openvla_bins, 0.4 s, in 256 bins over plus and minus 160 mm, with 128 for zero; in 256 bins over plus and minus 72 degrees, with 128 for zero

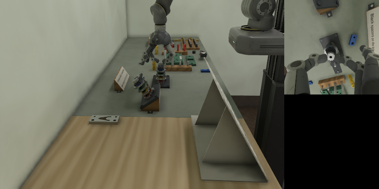R 100 -178 1508, 3 92 38, -89 -15 43, 19, tips 0 -24 159, 30 95 176, 0 18 161, -30 95 176. Base. Camera 552, -3 -92 -38

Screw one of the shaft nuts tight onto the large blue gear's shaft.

128 134 130 128 128 128 7 128 128 128 128 128 128 128 128 128 128 128 128 128 128 128
